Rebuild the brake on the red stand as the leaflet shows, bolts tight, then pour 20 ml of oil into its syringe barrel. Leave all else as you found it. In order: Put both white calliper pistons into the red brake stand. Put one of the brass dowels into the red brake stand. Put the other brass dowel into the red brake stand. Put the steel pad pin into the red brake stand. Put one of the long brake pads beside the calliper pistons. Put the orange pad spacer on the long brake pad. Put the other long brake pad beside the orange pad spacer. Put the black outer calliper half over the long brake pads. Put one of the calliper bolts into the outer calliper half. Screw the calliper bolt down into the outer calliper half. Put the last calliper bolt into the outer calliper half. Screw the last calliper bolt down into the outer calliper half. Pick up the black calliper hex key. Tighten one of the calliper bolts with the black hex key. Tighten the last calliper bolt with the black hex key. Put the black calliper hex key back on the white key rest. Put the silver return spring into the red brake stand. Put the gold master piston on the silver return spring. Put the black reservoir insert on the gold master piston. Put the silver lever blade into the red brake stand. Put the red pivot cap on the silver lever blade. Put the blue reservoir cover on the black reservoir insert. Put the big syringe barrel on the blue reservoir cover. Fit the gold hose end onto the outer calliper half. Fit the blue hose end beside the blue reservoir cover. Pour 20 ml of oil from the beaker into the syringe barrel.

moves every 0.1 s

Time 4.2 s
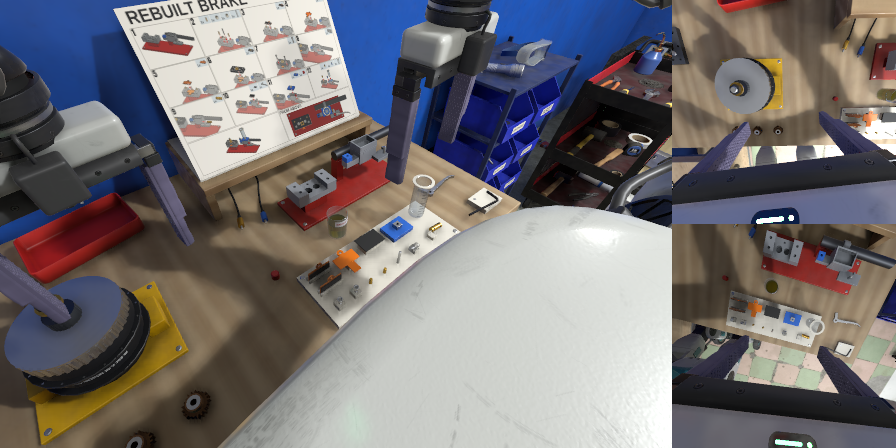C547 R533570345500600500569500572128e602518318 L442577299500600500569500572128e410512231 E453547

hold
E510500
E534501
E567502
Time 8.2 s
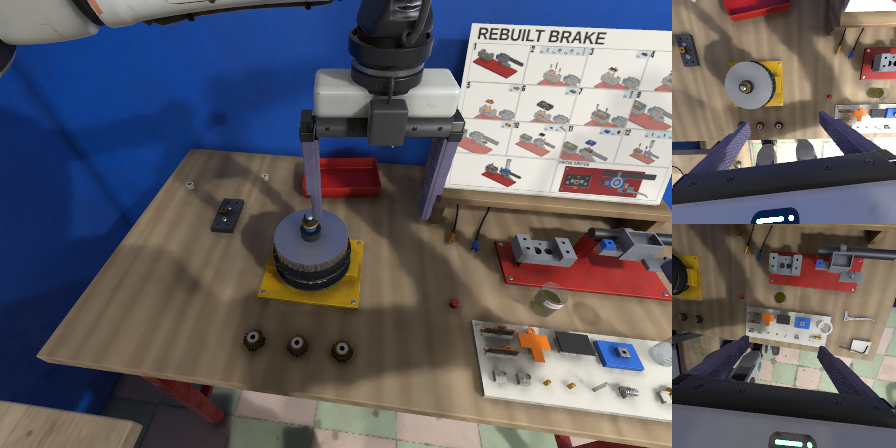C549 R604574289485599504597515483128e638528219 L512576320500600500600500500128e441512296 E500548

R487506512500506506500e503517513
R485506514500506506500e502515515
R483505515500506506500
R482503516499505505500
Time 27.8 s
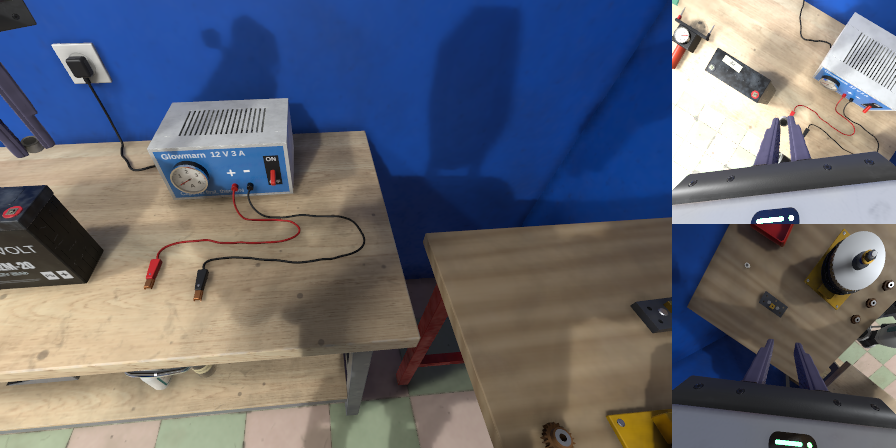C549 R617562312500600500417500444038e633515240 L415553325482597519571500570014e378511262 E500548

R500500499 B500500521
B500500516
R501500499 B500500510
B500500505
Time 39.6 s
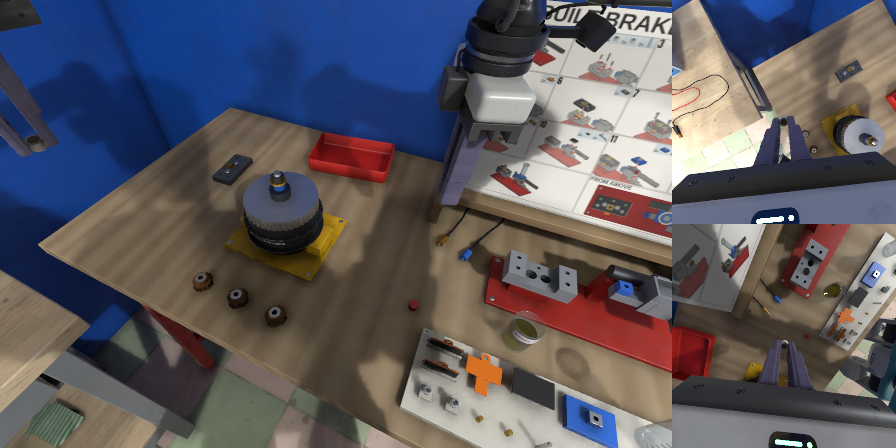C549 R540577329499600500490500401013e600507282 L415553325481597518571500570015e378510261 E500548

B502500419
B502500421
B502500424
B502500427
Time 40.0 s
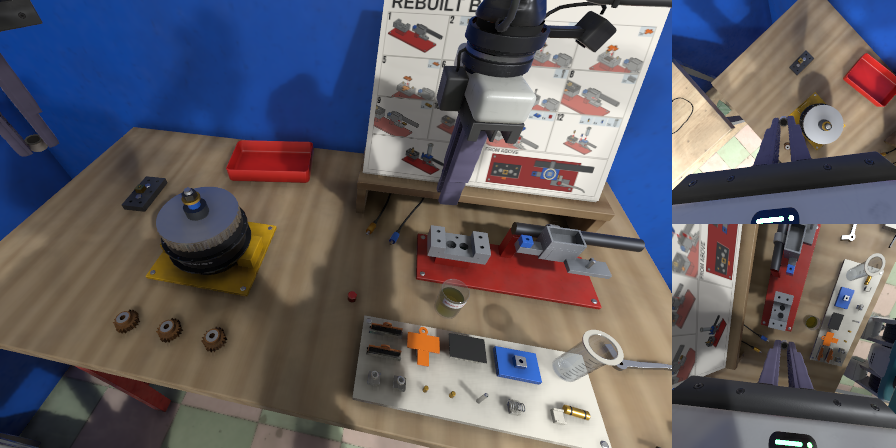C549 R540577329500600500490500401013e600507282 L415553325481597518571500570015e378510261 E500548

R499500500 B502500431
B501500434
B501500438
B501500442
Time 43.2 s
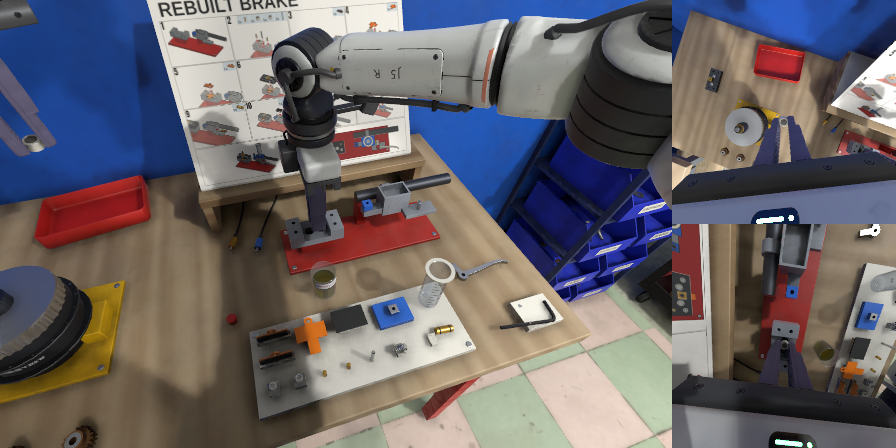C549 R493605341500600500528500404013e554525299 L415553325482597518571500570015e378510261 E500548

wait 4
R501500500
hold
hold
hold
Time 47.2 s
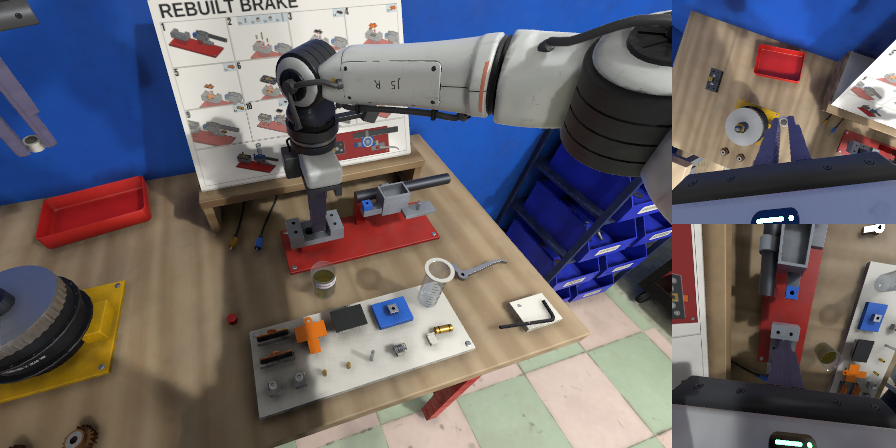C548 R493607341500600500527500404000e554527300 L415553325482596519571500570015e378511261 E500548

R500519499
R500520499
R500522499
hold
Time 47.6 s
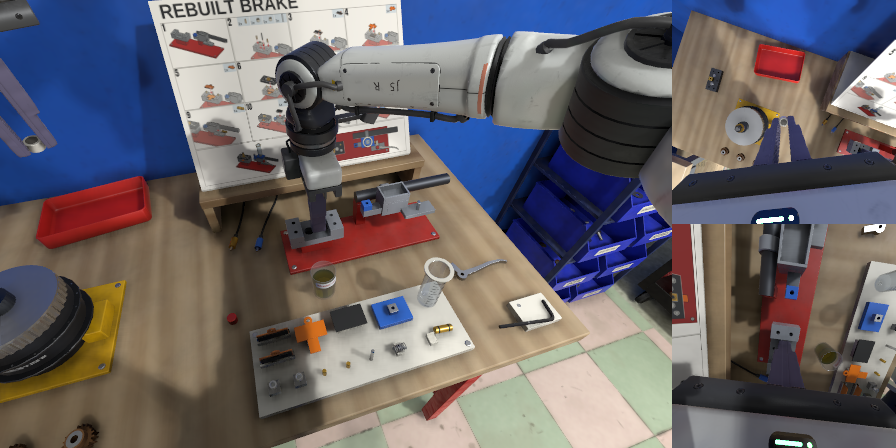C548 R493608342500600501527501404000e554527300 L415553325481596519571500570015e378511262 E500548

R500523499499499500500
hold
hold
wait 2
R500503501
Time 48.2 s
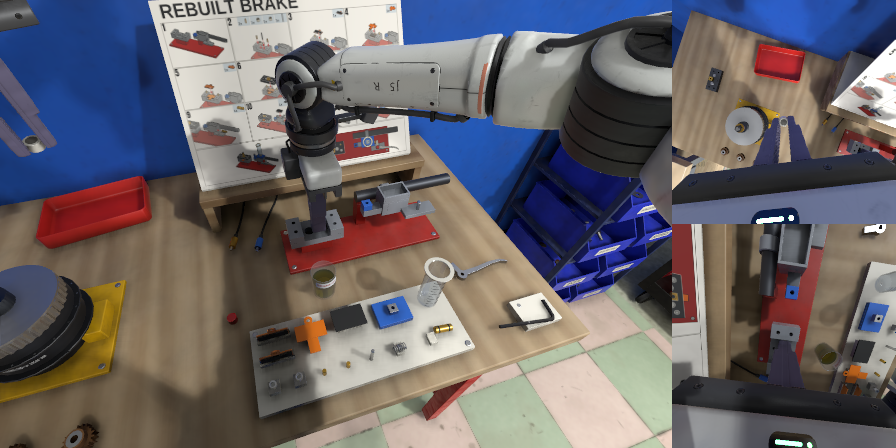C548 R493608342500600501528501404000e554527300 L415553325482596519571500570015e378511262 E500548

R500503500
R500493499
R501481498
R508471499
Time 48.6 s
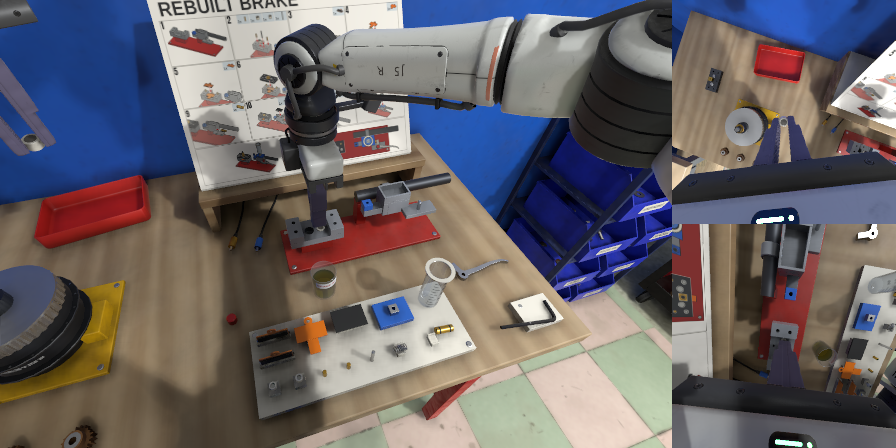C548 R494602340500600500528500404000e555525299 L415552325482597518571500570015e378510261 E500548

R518468497501499500500
R534467494501496498500
R546466492502493497500
R552468490502492497500
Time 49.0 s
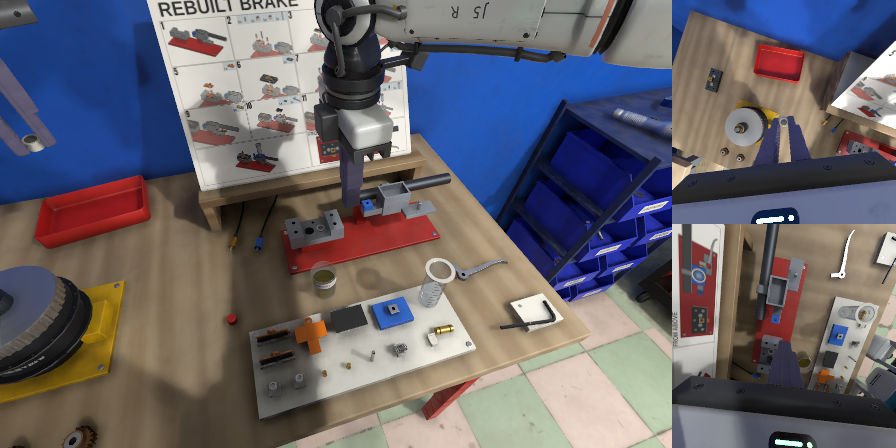C549 R507589338502600502533502406000e569515296 L415553325482597518571500570015e378510261 E500548

R554470489503491496500
R555472489503490495500e544480481
R556473490502490495500e543483478
R557475490502490495500e542488476
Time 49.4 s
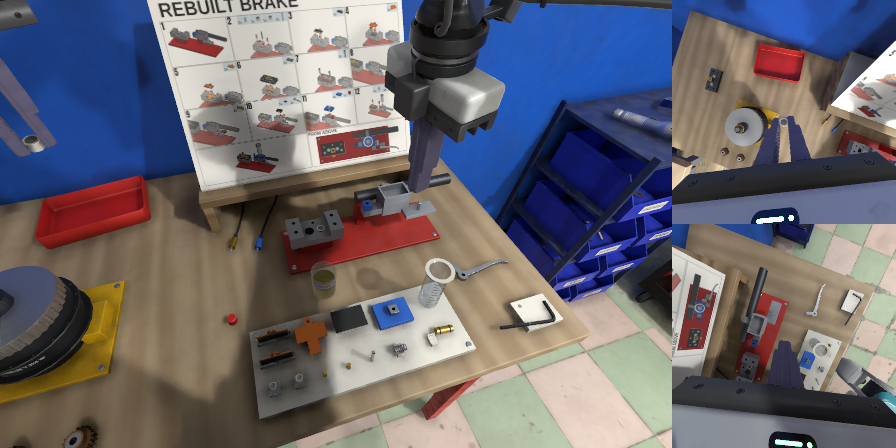C548 R534575333507599509548504413000e590507288 L415553325482597518571500570015e378510261 E500548

R557476489502490495500
R557476489502490494500
R558476489502491494500
R558476489501491494500
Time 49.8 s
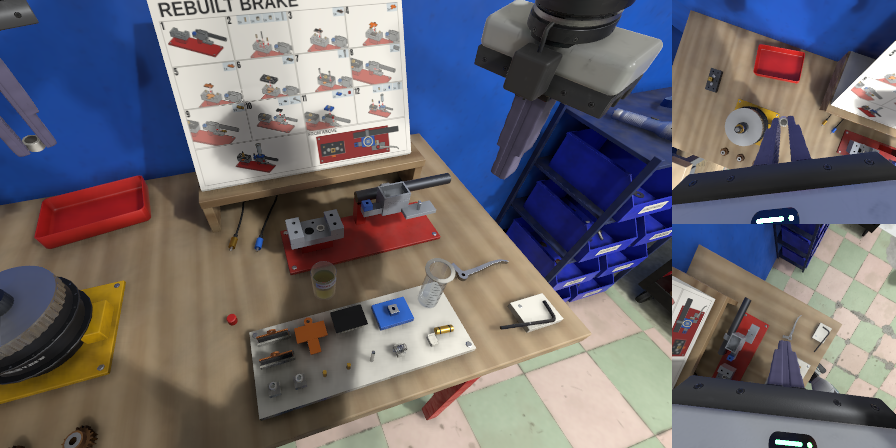C549 R559565328513598514561503421000e608505275 L415553325482597518571500570015e378510261 E500548

R558477489501491494500e532501467
R557478490501492495500e529503467
R554480490501494495500e526507470
R544484492500496497500e519507477
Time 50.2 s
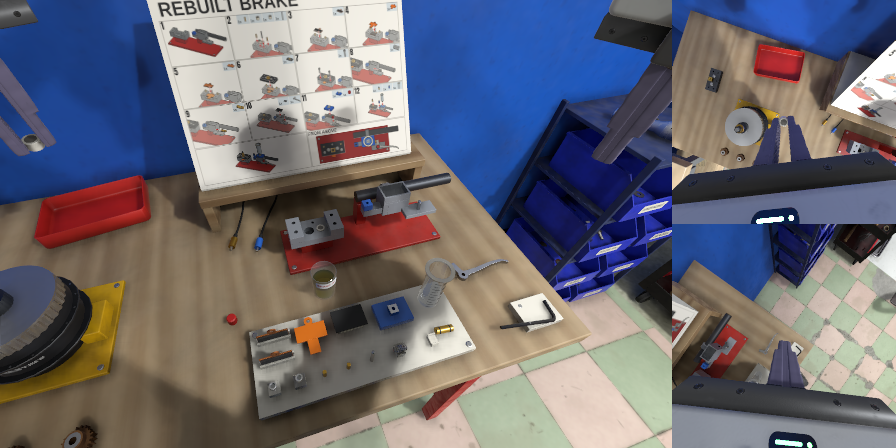C548 R582555323518597518569501428000e621507261 L415552325482597518571500570015e378510261 E500548

R531489495500498498500
R517494497
hold
hold
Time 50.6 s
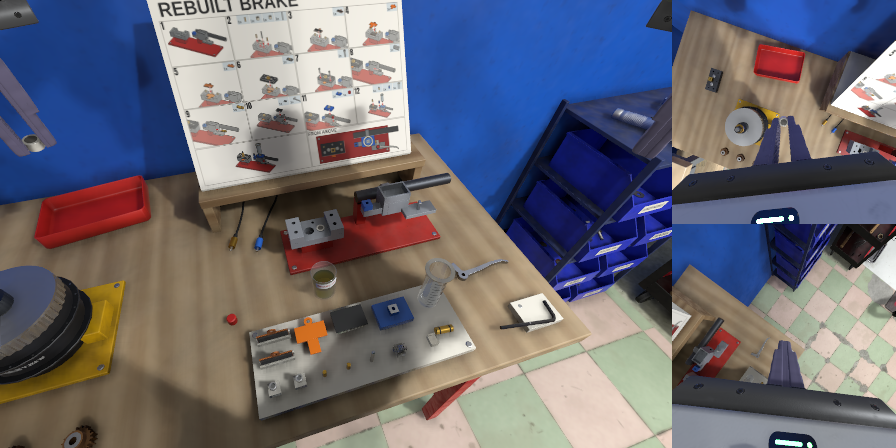C548 R589553322518597518570500429000e625509256 L415553325482597518571500570015e378510261 E500548

hold
hold
L513500503500499500500
L529501506500497499500
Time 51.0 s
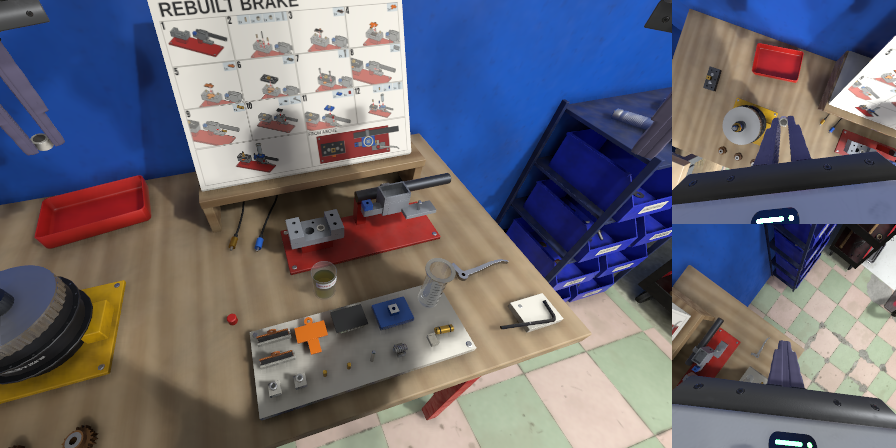C548 R589553322519597518570500429000e625508256 L419553326482597518570500571015e379510262 E500548

L545503509500492497500
L556505511500487495500
L561508513500482493500e537487531
L562512513500479492500
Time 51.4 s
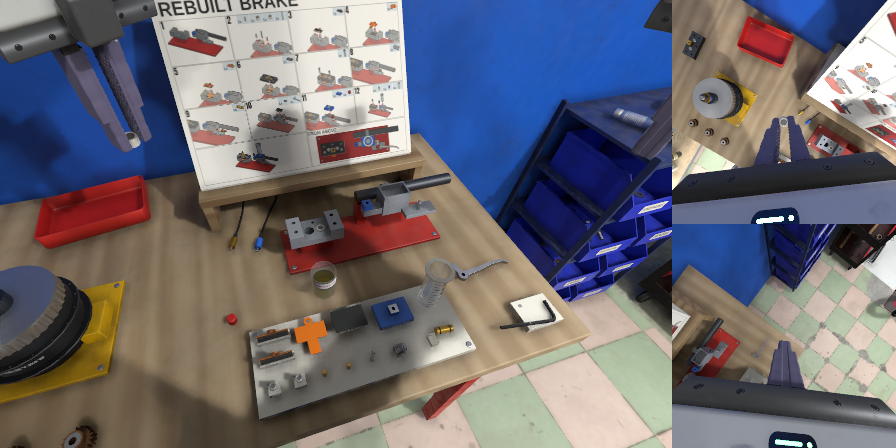C549 R588553322519597518570500429000e624508256 L443555331485598514552496585015e392504275 E500548

L561517512500477492500
L559521512499477493500
L557527512499477493500
L554533511499477493500
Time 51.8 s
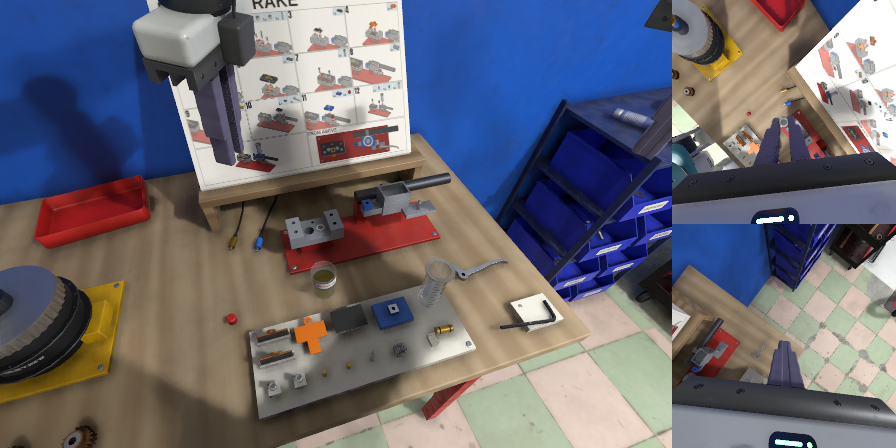C549 R588553322519597518570500429000e624508256 L469566335491599507519494598015e411505287 E500548

L549539511499477493500e534512519
L543545510498477494500e531517517
L535552508498477495500
L526557506498479495500
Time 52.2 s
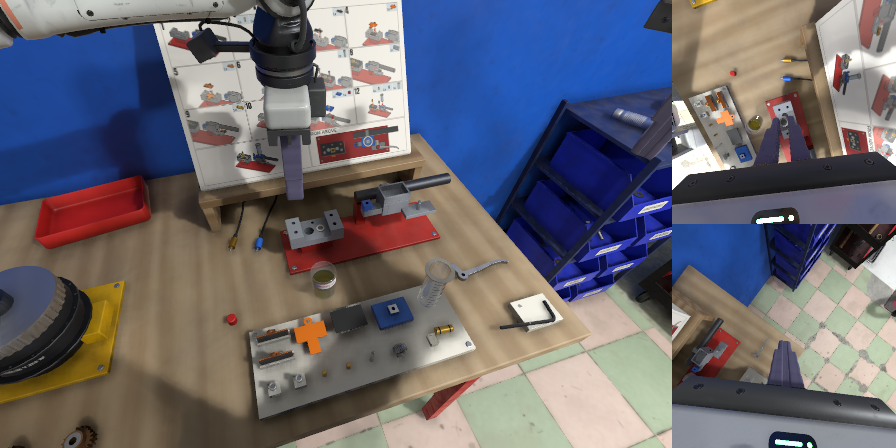C549 R588553322519597518570500429000e624508256 L487587339497600501484498599014e425513295 E500548

L516553504498485496500
L508544503499491498500
L503530501500496499500
L501517500501499499500
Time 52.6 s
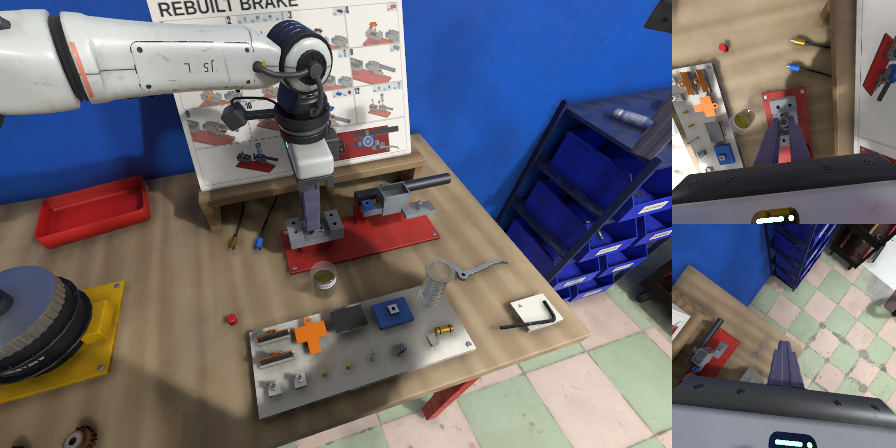C549 R588553322519597518570500429000e625508256 L490603340500600500473500596015e429523298 E500548

L499507500
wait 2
L500500500
hold
L500501501
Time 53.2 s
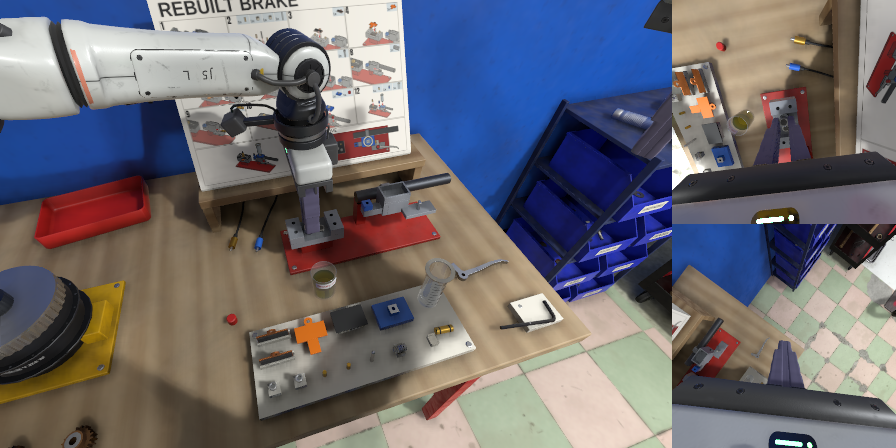C549 R589553322518597518570500429000e625508256 L490604340500600500473500596015e428524299 E500548

L500502502500499500500
L500503501
L500503500
L500504500
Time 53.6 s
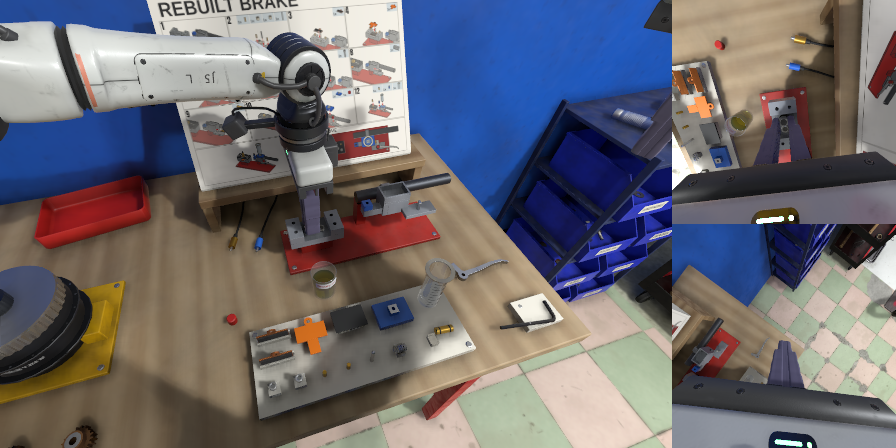C549 R589553322519597518570500429000e625508256 L490606340500600500472500596015e429525299 E500548

L499506500
L500507500
L500506500
hold
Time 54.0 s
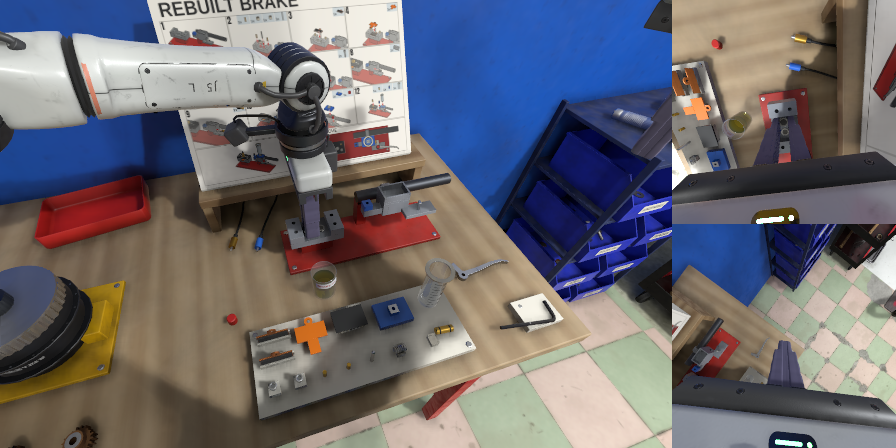C548 R588553322519597518570500429000e625508256 L490608340500600500472500596014e429526299 E500548

hold
L501501500500500500510
L501501500500500500507
hold
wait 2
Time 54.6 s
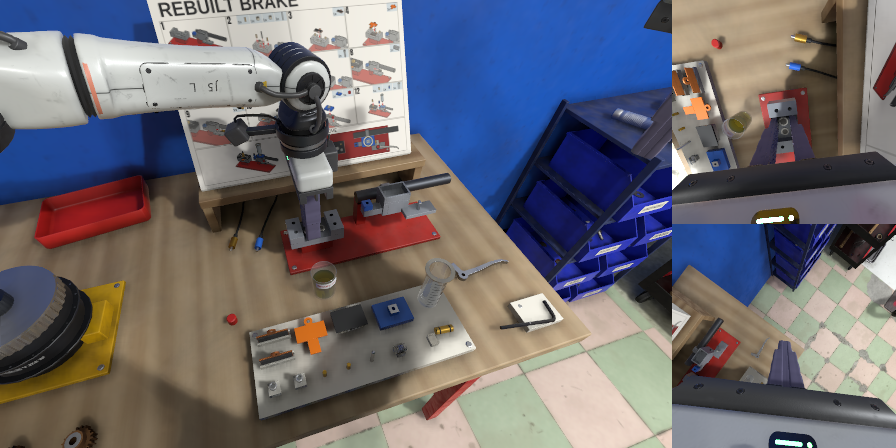C548 R588553322519597518570500429000e625508256 L490608340500600500472500596021e429526299 E500548

L500497500
L500494500
hold
hold
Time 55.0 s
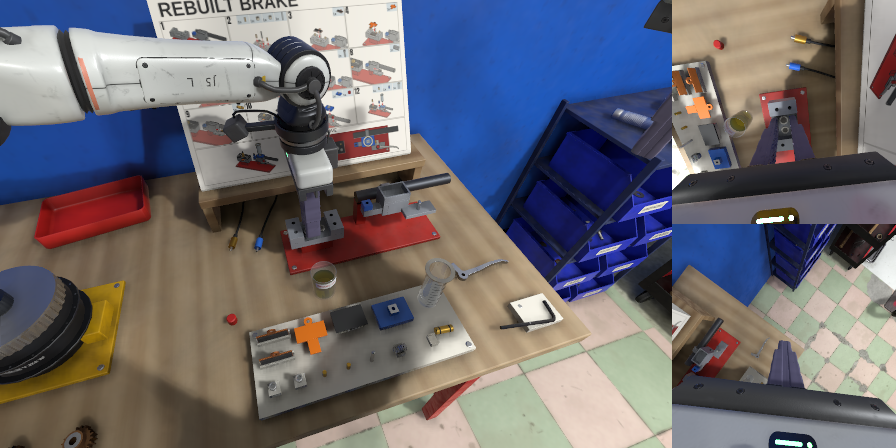C549 R588553322519597518570500429000e625508256 L490606340500600500472500596021e429525299 E500548

hold
L500500500500500500478
hold
hold
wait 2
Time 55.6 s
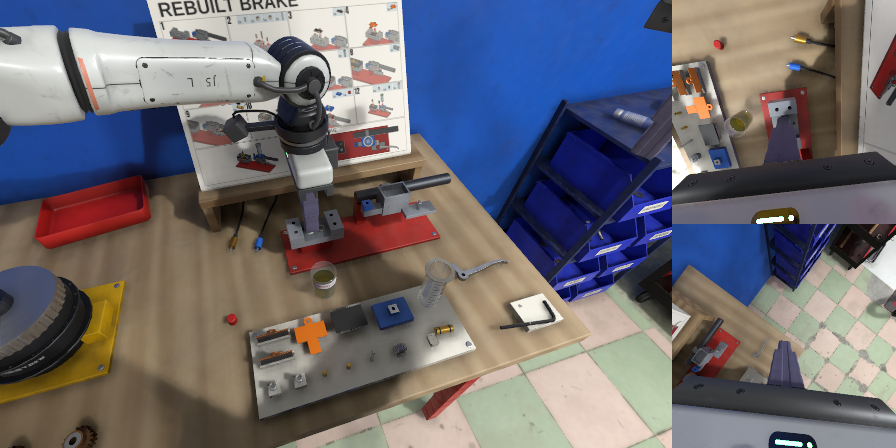C549 R588553322519597518570500429000e625508256 L490606340500600500472500596000e429525299 E500548

L500502500
L500505500
L500507500
L500508500
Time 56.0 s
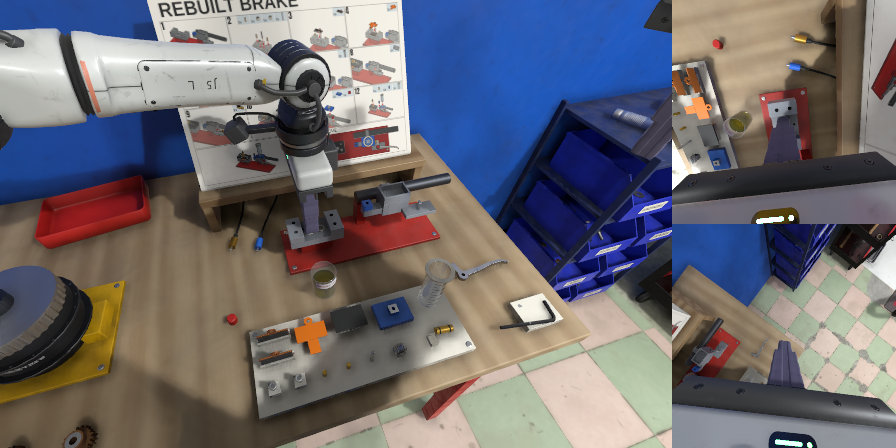C548 R588553322519597518570500429000e625508256 L490607340500600500472500596000e429526299 E500548

L500511500
L500514500
L500516500
L500519500
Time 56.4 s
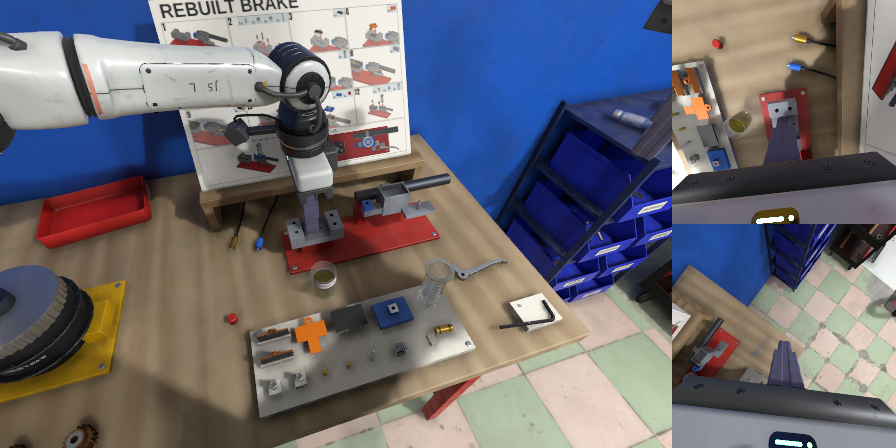C548 R589553322519597518570500429000e625509257 L490608341500600501472499596000e429526300 E500548

L500521500
L500522500
L500523500
hold
L500524500
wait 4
L500504501499500500522
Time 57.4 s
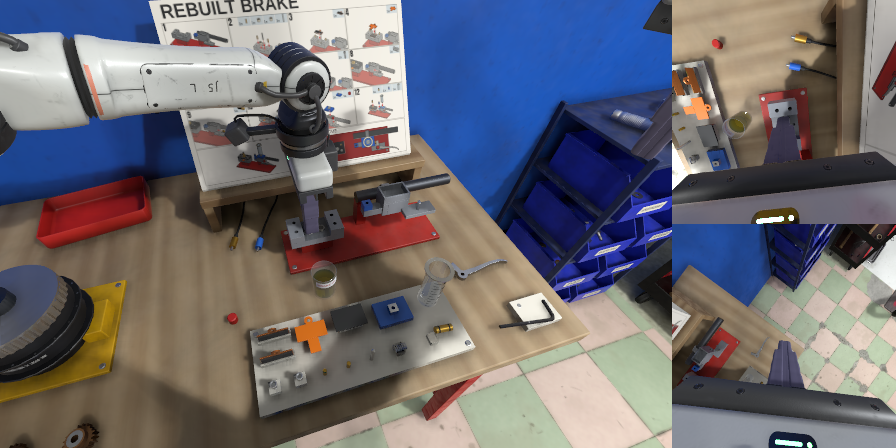C548 R589553322519597518570500429000e625509257 L490608341500600501472499596000e429527300 E500548

L500503501
L501493500
L500481498
L501473492500501500500
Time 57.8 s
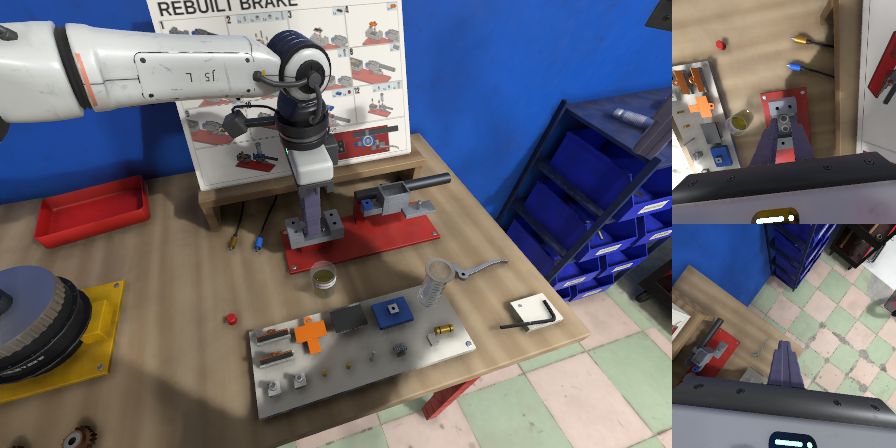C549 R589553322519597518570500429000e625508256 L490605340500600500472500596022e429524299 E500548

L502475481500502500500
L504481463500504500500
L506488447500507500500
L508496439500508500500
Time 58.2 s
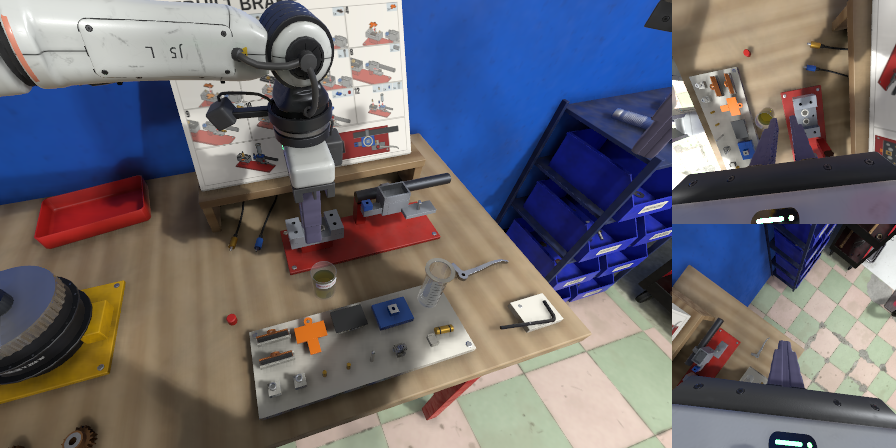C549 R588553322518597518570500429000e625508256 L492595325500600501478499598022e423518296 E500548

L508503437499509500500e493489495
L507510437499509500500e500494498
L507515438499509500500e504500501
L507522442499508500500e510505504
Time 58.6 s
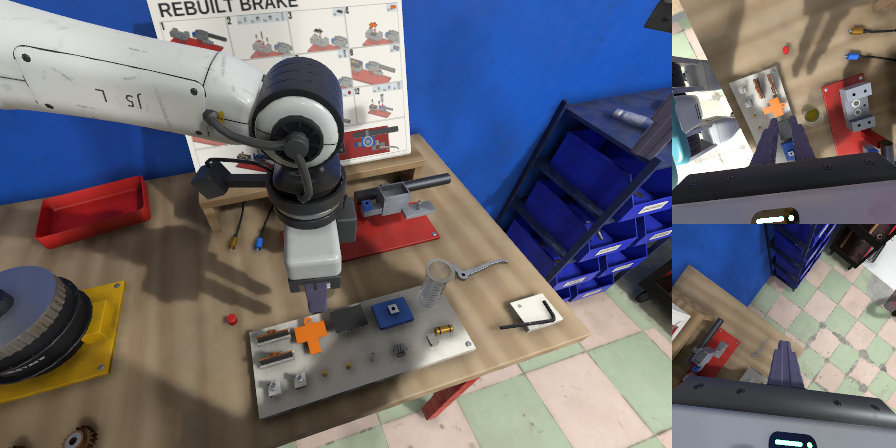C548 R588553322518597518570500429000e625508256 L495599298500600501491499600022e422515295 E500548

L506527450499506500500e515506505
L504526467499504500500
L502521484
L501512494
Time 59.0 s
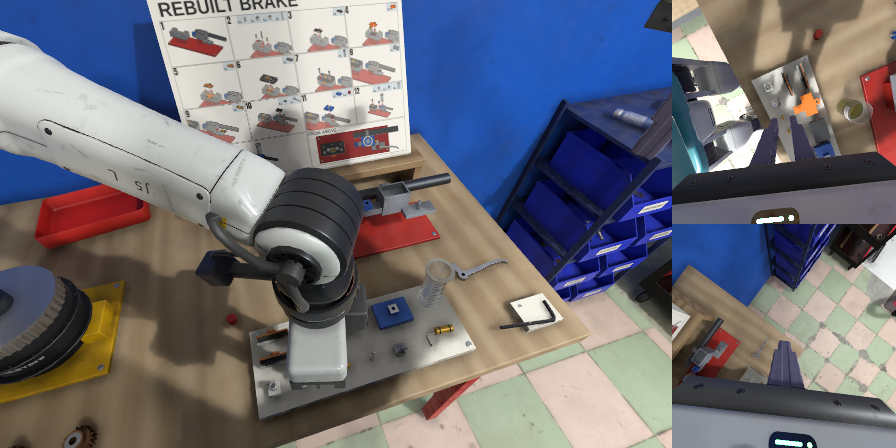C548 R589553322518597518570500429000e625508256 L497609282500600501498499600022e427518297 E500548

L500505498
hold
hold
L500505501
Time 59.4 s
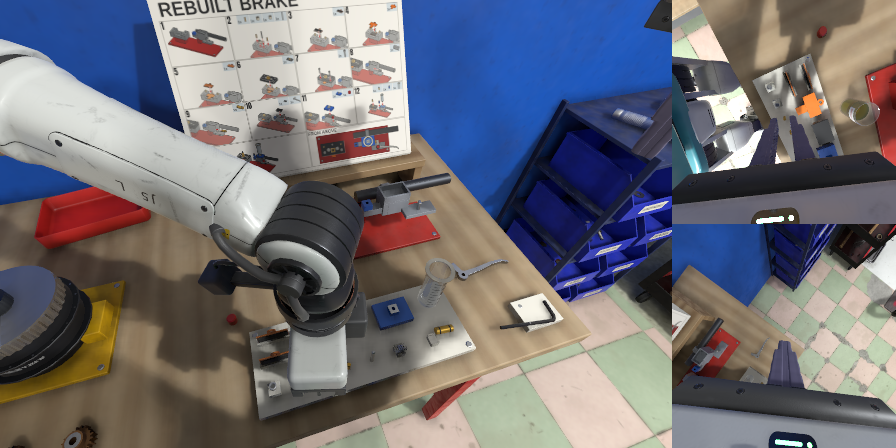C548 R588553322519597518570500429000e625508256 L497610282500600500498500600022e427519297 E500548

L500512502
L501517502
L500517501
L500511500
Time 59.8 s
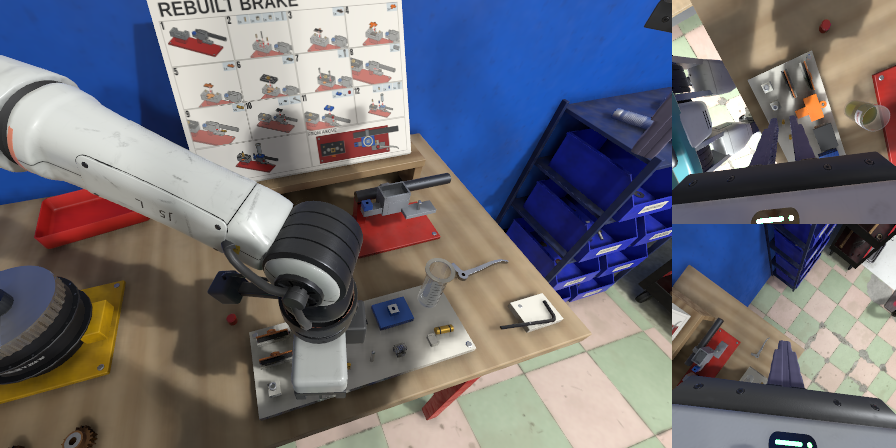C549 R588553322519597518570500429000e625508256 L497616282500600500498500600022e428522298 E500548

hold
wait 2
L500500500500500500478
hold
hold
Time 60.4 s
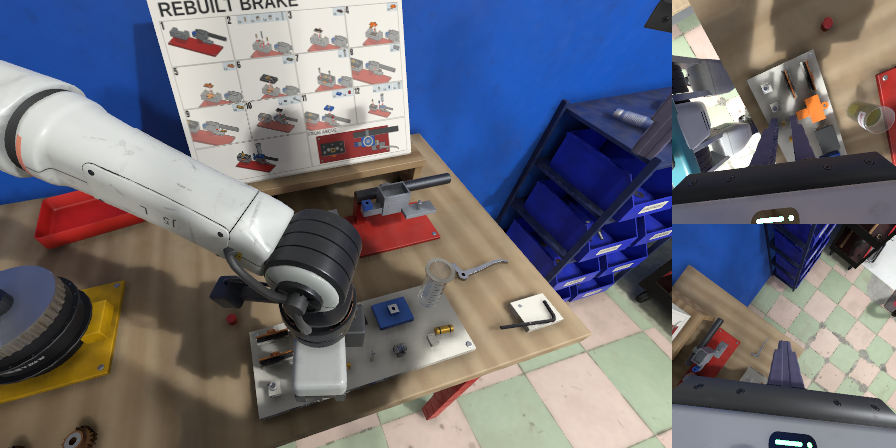C549 R588553322519597518570500429000e625508256 L497617282500600500498500600013e429523298 E500548

hold
hold
hold
L500496500
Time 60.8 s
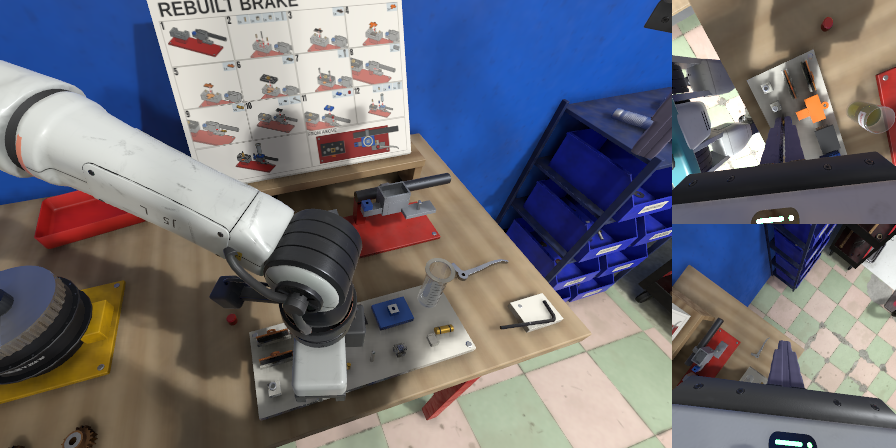C549 R588553322519597518570500429000e625508256 L497617282500600500498500600004e429523298 E500548

L500488500
L499481504
L498475510
L495472521500498500500
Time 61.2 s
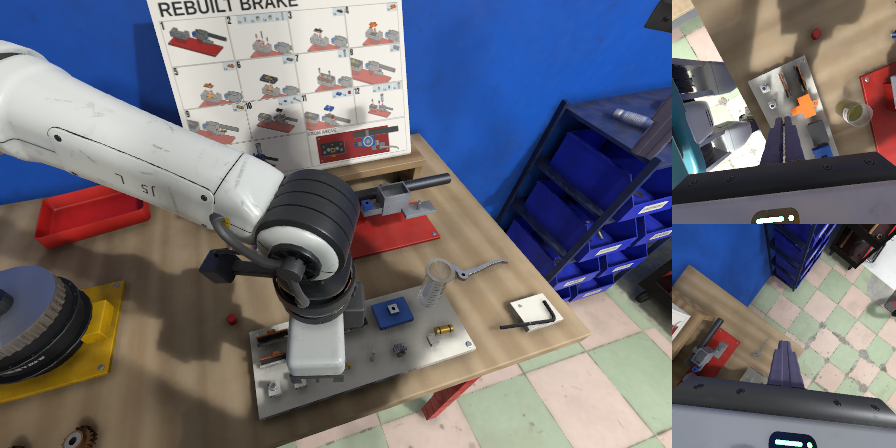C548 R588553322518597518570500429000e625508256 L496608286500600500497500600004e426519297 E500548

L491471534500495500500
L488473544499493500500
L487477550500493500500
L487482553501493500500e492495496
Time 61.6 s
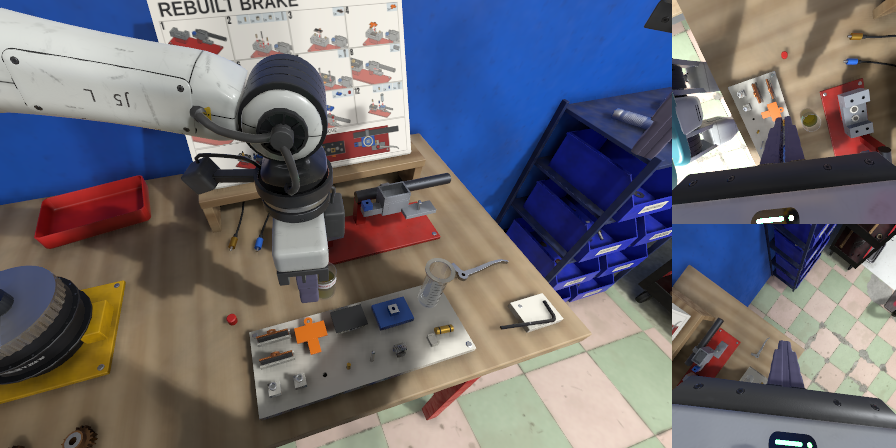C549 R588553322519597518570500429000e625508256 L491597305501600499487501599004e418516294 E500548

L487486553501493501500
L487490554500493501500
L486494555500493500500
L487500552501493500500
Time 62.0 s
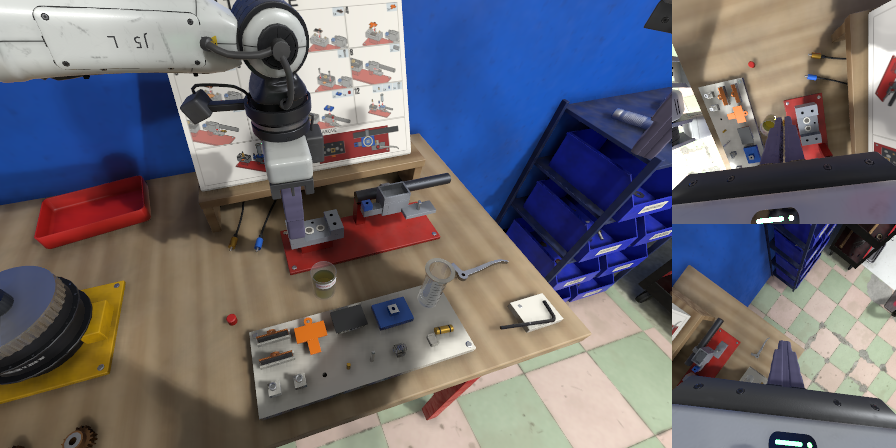C549 R588553322519597518570500429000e625508256 L485593329500600499477501597004e419517295 E500548

L489508545501495500500
L492513533501497501500
L496516519
L499513508
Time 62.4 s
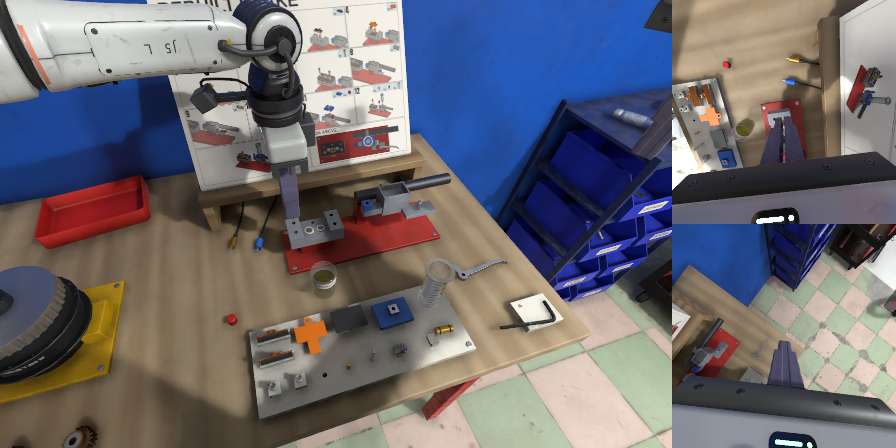C549 R588553322519597518570500429000e625508256 L482598341500600499473501596004e423522297 E500548

L499507502501500500500
hold
hold
hold
L501502500
